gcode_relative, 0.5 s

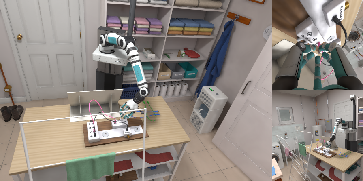R 625 299 124, 31 -52 -80, 40 -69 60, 26, tips 0 -21 146, 19 -6 145, 12 17 145, -12 17 145, -19 -6 145. Base. Camera 1650 432 1096, -82 -5 -57, -14 98 12

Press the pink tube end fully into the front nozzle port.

G91 G1 X5.3 Y-11.0 Z-3.2 A0.0 B0.0 C0.0 S29.5
